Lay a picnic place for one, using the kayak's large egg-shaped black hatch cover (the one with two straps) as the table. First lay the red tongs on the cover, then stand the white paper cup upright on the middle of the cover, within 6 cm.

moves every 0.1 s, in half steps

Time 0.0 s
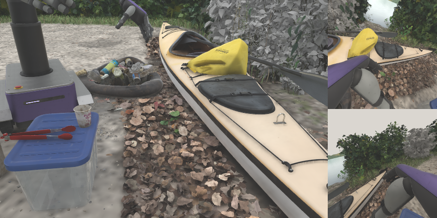C526 R412511491573563527545485412168t526482716i537682718m507683719r478684713l451681680e241500565 L450561661484566426406467491168t526518716i537318718m507317719r478316713l451319680e344462793

R498498501 L498498501
R500496503 L498500501
L500504503
Re510500487 L500508503e499530483
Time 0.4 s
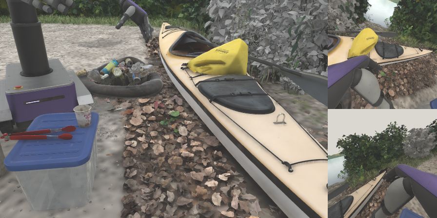C526 R412511491573563527545485412168t526482716i537682718m507683719r478684713l451681680e241500565 L450562661484566427406467491168t526518716i537318718m507317719r478316713l451319680e344463793

Re511508486 L498512501e496536480
Re511510486 L498514501e498538481
R500494503e513510484 L498516501e499538483
Re513514481 L498522501e501542482
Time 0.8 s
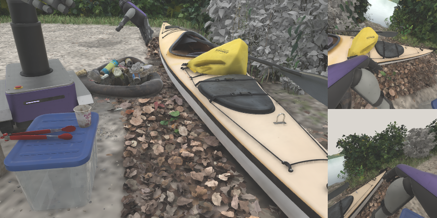C526 R412511492573563527545485412168t526482716i537682718m507683719r478684713l451681680e242504565 L450565661484566427406467491168t526518716i537318718m507317719r478316713l451319680e342467791

Re513518481 L498526501e501546482
Re515520480 L498528501e502546483
Re515522480 L500530503e502548483
Re516526479 L500534503e501552482
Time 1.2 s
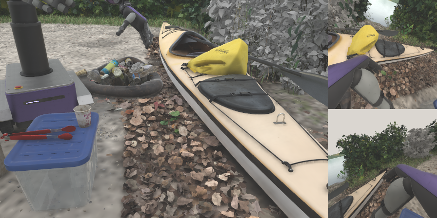C526 R412511491573563526545485412168t526482716i537682718m507683719r478684713l451681680e244510564 L450572661484566427406467491168t526518716i537318718m507317719r478316713l451319680e341473790

Re516528479 L500536503e501554482
Re518530478 L498538501e501554482
R500494500e517530476 L498538501e501556482
Re518530475 L498542501e501556482
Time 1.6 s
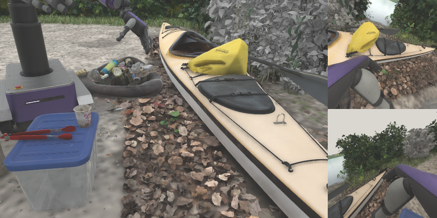C526 R412511491573563526545485412168t526482716i537682718m507683719r478684713l451681680e246518562 L449582662484566427406467491168t526518716i537318718m507317719r478316713l451319680e341482789

Re518530478 L500542500e503556482
Re518530478 L501542502e502556480
Re518530478 L500542503e501554482
Re518530478 L498544501e502554483
